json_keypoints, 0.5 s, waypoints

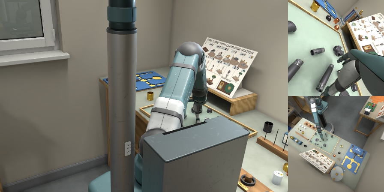R 469 -520 57, -10 -11 -99, 75 -66 0, 70, tips 15 -11 123, 15 104 124, 7 43 74. Base. Camera -481 367 743, 79 -45 -41, -49 -87 3
{"arm": {"points": [480.5, -507.0, 175.3, 434.8, -490.5, 56.8, 502.3, -549.8, 56.6], "thumb": [15.1, -11.0, 123.4], "index": [15.3, 104.3, 123.9], "middle": [6.6, 43.5, 74.1]}, "base": [0.0, 0.0, 0.000]}

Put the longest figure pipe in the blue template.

{"arm": {"points": [480.4, -506.6, 145.7, 434.9, -490.2, 27.0, 502.4, -549.6, 27.0], "thumb": [15.0, -11.6, 123.2], "index": [15.3, 103.6, 124.1], "middle": [6.6, 43.5, 73.7]}}
